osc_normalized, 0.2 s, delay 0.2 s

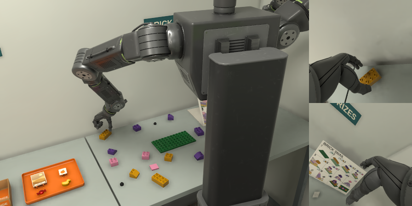R 408 -375 463, 0 0 -100, 100 0 0, 81, tips 13 -11 103, 20 89 104, 5 90 105, -9 34 56, -18 32 50. L 494 376 50, 0 0 -100, -63 -78 0, 54, tips 13 -6 105, 20 -72 106, 5 -73 105, -8 -34 55, -18 -33 50. Base. Camera -761 405 817, 86 -20 -46, -24 -97 -3

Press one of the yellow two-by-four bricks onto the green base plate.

[0.000, 0.000, 0.000, 0.000, 0.000, 0.000, -1.00, 0.000, 0.000, 0.000, 0.000, 0.000, 0.000, 0.000, 0.000, 0.000, 0.000, 0.000, 0.000, 0.000, 0.000, 0.000, 0.000, -0.001, -0.051, 0.000, 0.000, 0.000, -0.13, -0.001, -0.033, 0.000, 0.000, 0.024, 0.000, 0.000, 0.033, 0.000, 0.000, 0.000, 0.000, 0.000, 0.000, 0.000, 0.000, 0.000, 0.000]
